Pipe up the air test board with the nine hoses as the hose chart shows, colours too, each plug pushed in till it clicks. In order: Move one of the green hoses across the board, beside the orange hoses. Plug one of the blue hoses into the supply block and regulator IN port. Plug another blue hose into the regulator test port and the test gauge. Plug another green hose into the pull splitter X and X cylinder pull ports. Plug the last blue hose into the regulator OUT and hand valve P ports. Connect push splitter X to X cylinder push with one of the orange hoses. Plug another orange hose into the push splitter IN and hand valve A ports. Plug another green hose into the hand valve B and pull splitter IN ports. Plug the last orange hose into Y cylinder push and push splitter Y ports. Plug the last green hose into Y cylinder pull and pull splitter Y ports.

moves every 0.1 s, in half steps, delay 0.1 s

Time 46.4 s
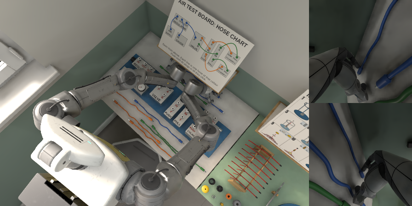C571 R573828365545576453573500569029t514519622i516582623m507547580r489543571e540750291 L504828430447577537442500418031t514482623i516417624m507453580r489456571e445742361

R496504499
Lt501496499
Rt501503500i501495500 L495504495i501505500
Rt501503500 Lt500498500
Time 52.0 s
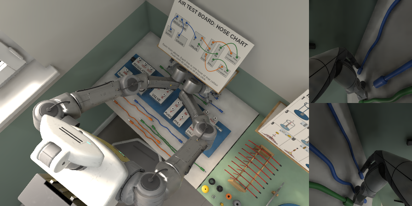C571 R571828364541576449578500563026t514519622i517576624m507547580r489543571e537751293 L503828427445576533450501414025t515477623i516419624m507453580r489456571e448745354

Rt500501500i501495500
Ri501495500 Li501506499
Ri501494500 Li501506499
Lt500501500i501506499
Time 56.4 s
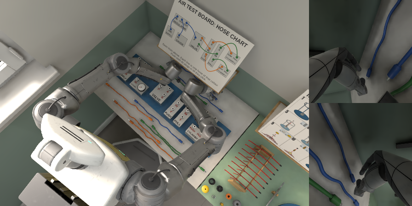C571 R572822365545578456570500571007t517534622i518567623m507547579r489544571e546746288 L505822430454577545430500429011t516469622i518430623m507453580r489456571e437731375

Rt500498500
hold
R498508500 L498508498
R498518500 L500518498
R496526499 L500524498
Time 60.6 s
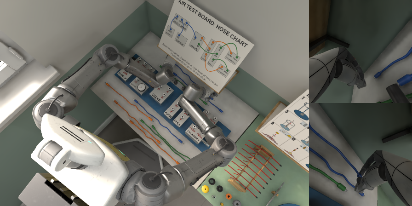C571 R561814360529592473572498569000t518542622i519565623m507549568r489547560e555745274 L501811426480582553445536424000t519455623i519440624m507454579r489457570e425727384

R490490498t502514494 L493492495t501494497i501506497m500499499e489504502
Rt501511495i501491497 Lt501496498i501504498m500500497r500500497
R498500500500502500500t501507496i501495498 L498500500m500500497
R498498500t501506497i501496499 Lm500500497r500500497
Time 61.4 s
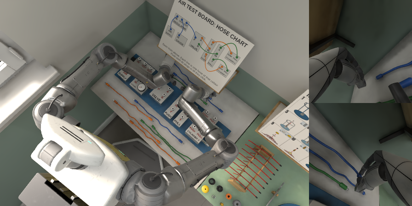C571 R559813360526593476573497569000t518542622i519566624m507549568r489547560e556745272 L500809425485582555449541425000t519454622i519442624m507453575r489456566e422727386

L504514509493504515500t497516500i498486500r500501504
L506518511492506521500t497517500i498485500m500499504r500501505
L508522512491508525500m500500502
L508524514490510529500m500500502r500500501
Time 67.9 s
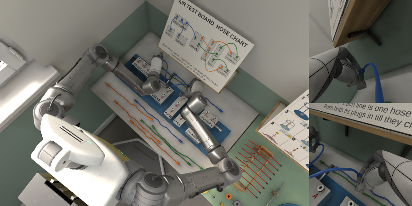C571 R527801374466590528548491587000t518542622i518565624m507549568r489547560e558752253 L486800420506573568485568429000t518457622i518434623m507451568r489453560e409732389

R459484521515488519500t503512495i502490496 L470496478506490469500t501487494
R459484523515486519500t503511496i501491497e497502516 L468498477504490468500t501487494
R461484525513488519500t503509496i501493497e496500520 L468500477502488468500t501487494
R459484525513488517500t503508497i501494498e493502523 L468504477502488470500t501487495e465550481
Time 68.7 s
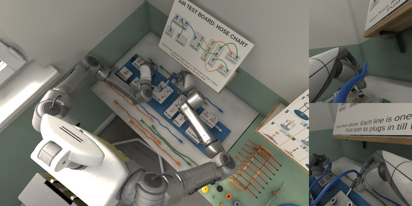C571 R509795385440572534535486593000t518542622i518566624m507549568r489547560e555754259 L474800412526564572528567431000t518457622i518434623m507451568r489453560e395748383

R453490534504492513500t503506497 L465506483496484471500t501487494e458554463
R452490536502492511500t503507497i501494498 L462506485496484471500t501487494e461552462
R448496537500492510500t503506498 L460506486495482473500t501487495e461550460
R448494539500494508500t503507497 L461502488493482474500t501487495e463546458
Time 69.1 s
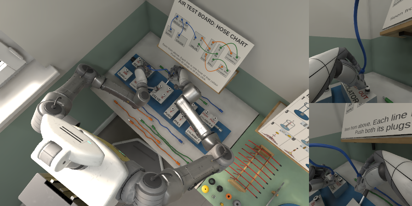C571 R499793393431565531530487594000t518542622i519566624m507549568r489547560e553753268 L467801409531561573548556433000t518457622i518434623m507451568r489453560e385759376

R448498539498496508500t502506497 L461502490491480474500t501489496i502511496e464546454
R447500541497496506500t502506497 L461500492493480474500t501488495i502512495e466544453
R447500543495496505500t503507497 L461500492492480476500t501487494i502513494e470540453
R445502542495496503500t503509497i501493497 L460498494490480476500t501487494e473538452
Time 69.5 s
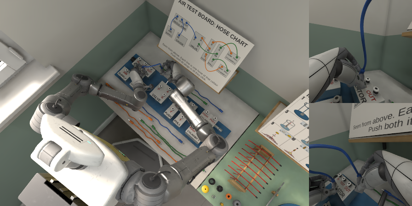C571 R488793401426562527527490596000t518542622i519566624m507549568r489547560e548752279 L459802407532560573566541437000t518457622i518434624m507451568r489453560e377769367

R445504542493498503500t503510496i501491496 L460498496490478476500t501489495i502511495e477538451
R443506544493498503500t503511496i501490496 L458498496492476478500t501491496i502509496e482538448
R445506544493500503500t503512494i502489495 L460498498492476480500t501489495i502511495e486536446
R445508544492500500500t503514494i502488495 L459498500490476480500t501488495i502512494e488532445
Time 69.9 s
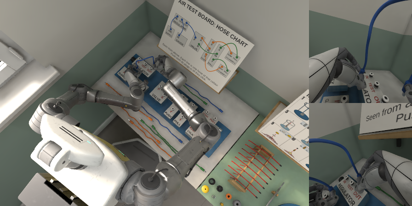C571 R478794409424561523525495597000t518543622i518566624m507549568r489547560e540750291 L452802407531561573579526445000t518457622i518434624m507451568r489453560e372776357

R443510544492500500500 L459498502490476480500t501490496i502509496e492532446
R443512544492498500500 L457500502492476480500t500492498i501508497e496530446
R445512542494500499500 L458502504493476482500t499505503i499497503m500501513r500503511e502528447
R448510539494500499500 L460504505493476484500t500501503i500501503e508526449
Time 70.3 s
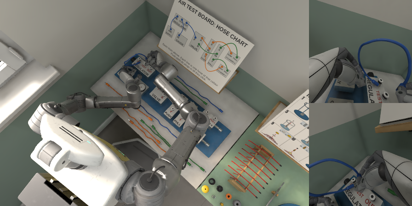C571 R465797420423561518524502597000t518543622i518566624m507549568r489547560e529746304 L442802408527562573591508460000t519451620i519440622m507452568r489453561e369783345

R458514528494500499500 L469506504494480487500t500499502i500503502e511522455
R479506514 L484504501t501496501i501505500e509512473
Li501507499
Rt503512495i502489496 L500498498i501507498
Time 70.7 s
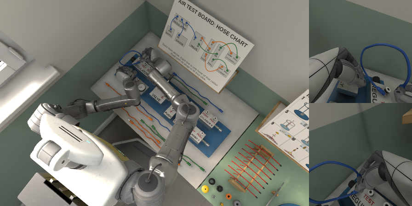C571 R457799426423562516523505597000t518543622i518566624m507549568r489547560e520742313 L436803409524563574595500470000t519453624i519440625m507453580r489456571e370787336

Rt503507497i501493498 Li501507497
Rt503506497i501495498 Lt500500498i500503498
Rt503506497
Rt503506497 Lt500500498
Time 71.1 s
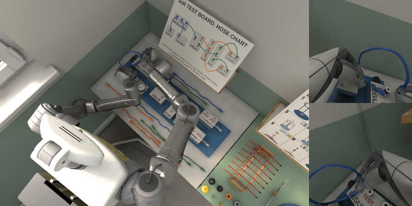C571 R458800425423562516524505597000t518543622i518566624m507549568r489547560e519742313 L436803409524563574595500470000t519455623i519442625m507453580r489456571e370787336

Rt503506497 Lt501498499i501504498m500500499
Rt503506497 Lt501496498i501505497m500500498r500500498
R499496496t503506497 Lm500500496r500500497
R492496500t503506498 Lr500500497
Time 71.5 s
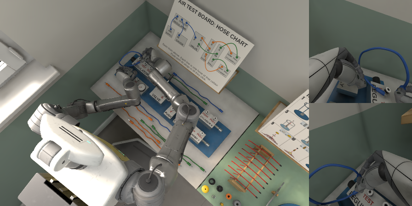C571 R458800425423562516524505597000t518542622i519566624m507549568r489547560e519742313 L436803409523563574595500470000t519455622i519443624m507452579r489456570e370787336

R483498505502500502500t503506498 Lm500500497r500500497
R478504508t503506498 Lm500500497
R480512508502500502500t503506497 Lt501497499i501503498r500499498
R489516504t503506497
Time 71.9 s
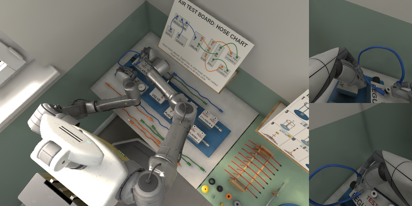C571 R454800427422561516524505597000t518542622i519566624m507549568r489547560e516742314 L436803409523563574595500470000t519455622i519443624m507452575r489456566e370787336

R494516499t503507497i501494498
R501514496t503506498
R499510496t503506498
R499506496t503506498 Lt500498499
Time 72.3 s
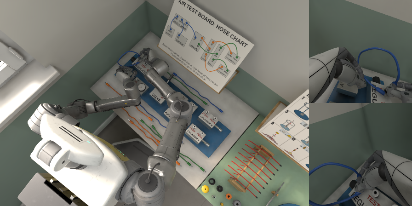C571 R453804428422560516524504597000t518542622i519566624m507549568r489547560e512741316 L436803409523563574595500470000t519455622i520443624m507452574r489455566e370787336

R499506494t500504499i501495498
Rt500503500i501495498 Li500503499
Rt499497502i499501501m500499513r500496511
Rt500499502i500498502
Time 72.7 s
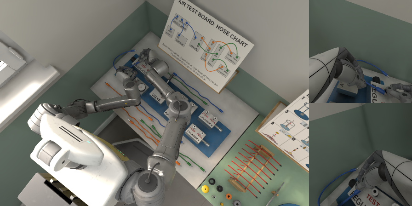C571 R453806428422560516524504597000t519547621i520560622m507548568r489547560e511741317 L436803409523563574595500470000t519455622i520443624m507452574r489455566e370787336

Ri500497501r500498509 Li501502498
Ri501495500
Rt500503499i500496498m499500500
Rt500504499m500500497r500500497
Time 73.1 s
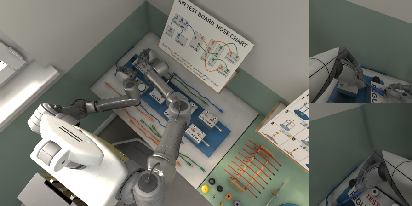C571 R453806428422560516524504597000t519545623i519559625m507547580r489543571e511741317 L436803409523563574595500470000t519455622i520442624m507452574r489455566e370787336

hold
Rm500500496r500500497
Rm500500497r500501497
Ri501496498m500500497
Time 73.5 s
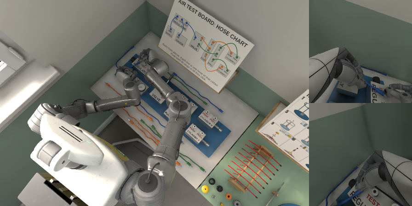C571 R453806428422560516524504597000t519546623i519559624m507548576r489543568e511741317 L436803409523563574595500470000t519455622i520442623m507452574r489455566e370787336

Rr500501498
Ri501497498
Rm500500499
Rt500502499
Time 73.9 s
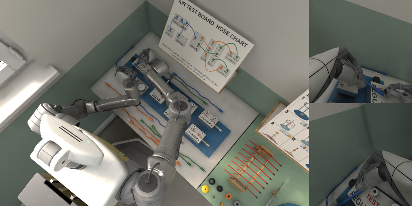C571 R453806428422560516524504597000t519546623i520559624m507548574r489545566e511741317 L436803409523563574595500470000t519455622i520442623m507452574r489455566e370787336

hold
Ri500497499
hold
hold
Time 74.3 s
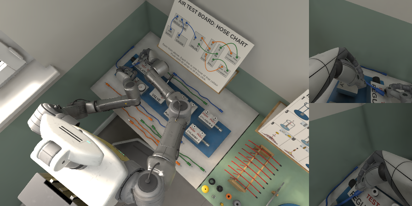C571 R453806428422560516524504597000t519546622i519559624m507548574r489545566e511741317 L436803409523563574595500470000t519455622i520442623m507452574r489455566e370787336

hold
R503482486501496494500t500500499i500499499 L487488481t500500499i500501499e496508481
R508468479505492487500t499494499i500504499m500500502r500499502 L476476465498502500500t499507500i499494500m499501503r500501502e490514457
R509462475508490479500t498487500i499510500r500499505 L472466456494502501500t498514500i499487500m499501505r500501505e490516449
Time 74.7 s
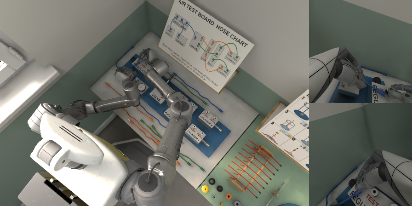C571 R454804427424563515522503597000t519545622i519559624m507548574r489545566e513742316 L434802407524563574595500470000t519456622i520442623m507452574r489455566e369788335

R505466474509486473500t498486500i499512500m500500502r500499505 L475462461491502502500t498514501i498486501m500500502r500501505e499514453
R498478479510484469500m499500502 L477464469491504504500m500500502e508514457
R497484485511482465500t499496500i499503500m499500505 L480468476489504504500t500503500i499497500m500500503e514512460
R494490487511482465500 L483472480489502502500m500500503e519510465
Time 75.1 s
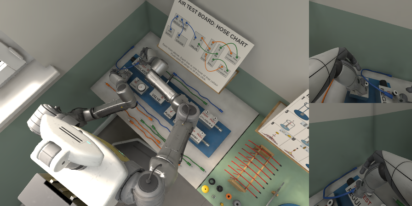C571 R456799424434574514514494599011t517532622i518571624m507547576r489543571e519742313 L430796400525568569594499467013t516470622i518428624m507453577r489456571e368791324

R494492489511482465500m500500502 L485472483491502502500t500499500i500501500e521508467
R492496490509482465500m500500501 L483476484493504503500e514508472
R491498494509482465500 L480482486494504501500i500502500e505506476
R490498498509482465500t500501500 L478488490496504499500e496504479
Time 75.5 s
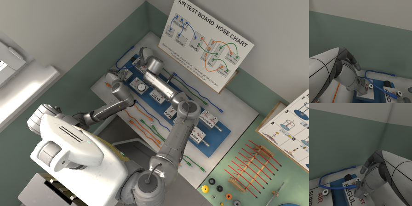C571 R455799422456589512497485599012t516531622i518572624m506547580r489543571e520738315 L426790396525573563593498464013t516470622i518428624m507453580r489456571e371793317

R488498498509482465500 L478492490498506498500e488502477
R488498500509484463500 L476496489502506498500t500499500e474500477
R486500499509484465500 L474500489505506497500
R487502502507482465500 L474506487507506495500
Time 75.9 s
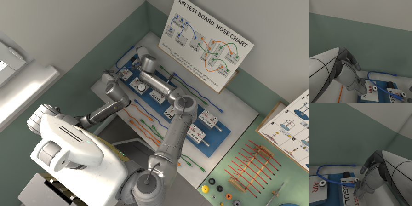C571 R454799422479597514480481596011t517532622i518572624m506547580r489543571e518733319 L421789395529574561592497461012t516469622i518429624m507453580r489456571e368793312

R487502502507482465500 L477510481509508496500
R488500500507482463500 L482514476513508494500
R488502498505482462500 L485516473516508493500
R489504496505482464500 L488518469520508494500e437482459
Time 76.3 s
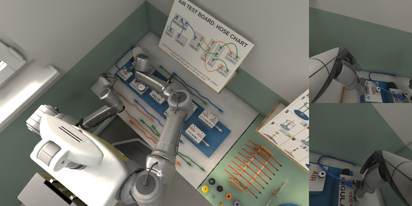C571 R452800423499598517465483592011t517532622i518572624m506547580r489543571e512728323 L417791392534569564590496456011t517469622i518429624m507453580r489456571e357792305

R491506496505482464500 L490520466520510492500e436480461
R491508494505482466500 L495520464520510492500e442480462
R493510493504484468500 L496518467518508493500
R493512495503486472500e473508501 L497516471517508495500
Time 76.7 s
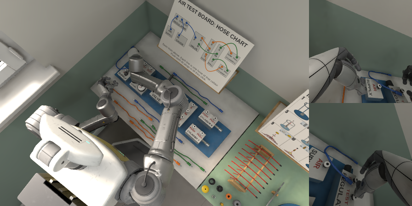C571 R451802423524594523449492586011t517532622i518572624m506547580r489543571e506723326 L415795385543557571586498450011t517469622i518429624m507453580r489456571e345788296

R495516495503488476500e474520499 L501514476513506494500
R495520495503490482500e476522499 L500510482509506496500
R498518498503492486500e478520500 L500506488507504497500
R498512498502496492500
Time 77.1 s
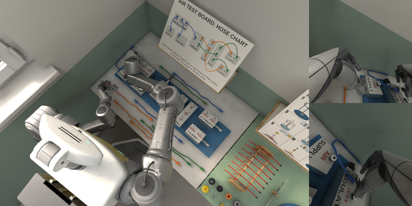C571 R450805423535590527442498581011t517532622i518572624m506547580r489543571e501726327 L415798381547550573584500446011t517469622i518429624m507453580r489456571e339785291

R498504498
hold
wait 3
L502498498
R503496496 L504498499
